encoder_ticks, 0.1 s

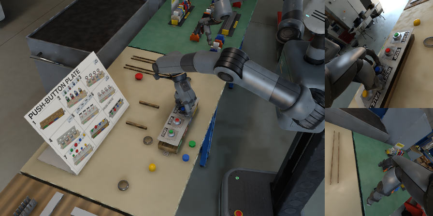R joints 75 120 -71 122 -105 77 -100, 442 -430 153, 0 0 -100, 58 -82 0, 96, tips 17 -13 122, 29 106 123, 6 107 125, -18 107 121. L joints 119 18 -133 66 -36 96 -8, 500 31 65, -1 2 -100, 66 -75 -2, 20, tips 17 -21 107, 26 -70 109, 6 -45 63, -13 -42 57. Torso joints 617. Base. Camera 455 949 991, 10 -70 -71, -99 -14 0
2899,3415,1239,3441,848,2926,911,96,17,-13,122,29,106,123,6,107,125,-18,107,121,3400,2253,534,2800,1642,3137,1955,20,17,-21,107,26,-70,109,6,-45,63,-13,-42,57,617,0,0,2048

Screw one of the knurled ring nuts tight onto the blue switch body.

2900,3416,1239,3441,850,2926,910,96,17,-13,122,29,106,124,6,107,125,-18,107,121,3448,2219,457,2815,1722,3107,1915,4,18,-29,106,25,-62,106,6,-44,64,-13,-42,57,616,0,0,2048
